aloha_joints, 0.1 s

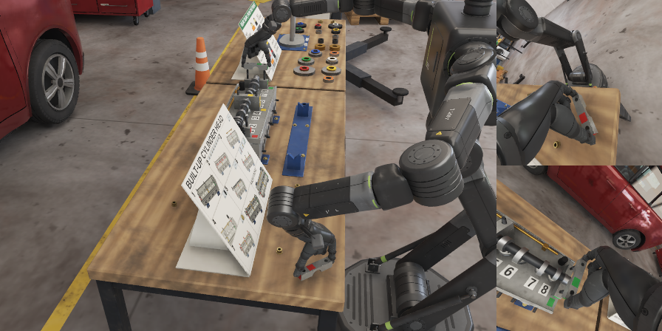R joints 91 50 -100 61 88 -50 14, 628 -406 213, -8 0 -100, 100 0 -8, 60, tips 15 -3 125, 15 99 125, 6 45 62, -10 43 56, -22 41 51. L joints 58 67 -84 75 107 -87 -137, 331 451 43, 6 6 -100, 76 64 9, 62, tips 15 6 125, 15 -97 126, 7 -44 63, -10 -42 57, -22 -41 52. Torso joints 376. Base. Camera 329 1268 860, 17 -82 -55, -98 -19 -1
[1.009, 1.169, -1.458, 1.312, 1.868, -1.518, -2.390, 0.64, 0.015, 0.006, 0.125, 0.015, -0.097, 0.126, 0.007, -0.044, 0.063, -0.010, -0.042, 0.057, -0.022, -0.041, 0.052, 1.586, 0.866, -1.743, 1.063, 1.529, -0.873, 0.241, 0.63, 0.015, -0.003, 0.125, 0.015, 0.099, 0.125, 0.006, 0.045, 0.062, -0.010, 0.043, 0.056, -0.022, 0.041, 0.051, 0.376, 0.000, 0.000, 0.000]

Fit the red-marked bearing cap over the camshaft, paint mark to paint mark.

[1.092, 1.221, -1.453, 1.396, 1.934, -1.536, -2.211, 0.49, 0.016, -0.021, 0.127, 0.016, -0.075, 0.129, 0.007, -0.045, 0.063, -0.010, -0.042, 0.056, -0.021, -0.041, 0.052, 1.586, 0.866, -1.743, 1.063, 1.529, -0.873, 0.241, 0.47, 0.016, 0.025, 0.126, 0.015, 0.075, 0.128, 0.006, 0.045, 0.062, -0.010, 0.043, 0.055, -0.021, 0.041, 0.052, 0.376, 0.000, 0.000, 0.000]
